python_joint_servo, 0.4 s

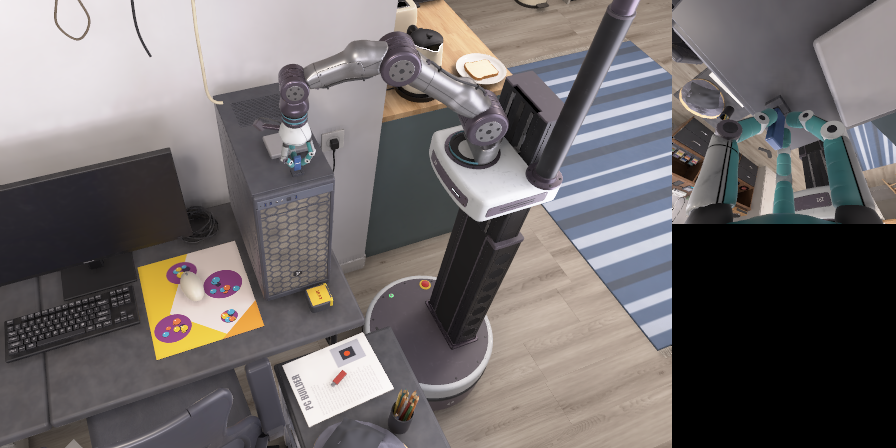R joints 13 46 65 70 137, 505 -103 593, 0 0 -100, -87 -50 0, 14, tips 0 -15 123, 8 5 120, -14 8 123. Torso joints 894. Camera 808 846 1584, -25 -57 -78, -93 36 4
arm.servo_j([0.229, 0.796, 1.133, 1.214, 2.395])
arm.gripper.move(0.014)
arm.move_thumb(0.000, -0.015, 0.123)
arm.move_index(0.008, 0.005, 0.120)
arm.move_middle(-0.014, 0.008, 0.123)
torso.move(0.894)

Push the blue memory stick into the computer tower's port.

arm.servo_j([0.227, 0.795, 1.145, 1.204, 2.396])
arm.gripper.move(0.001)
arm.move_thumb(0.000, -0.011, 0.121)
arm.move_index(0.009, 0.004, 0.120)
arm.move_middle(-0.009, 0.003, 0.121)
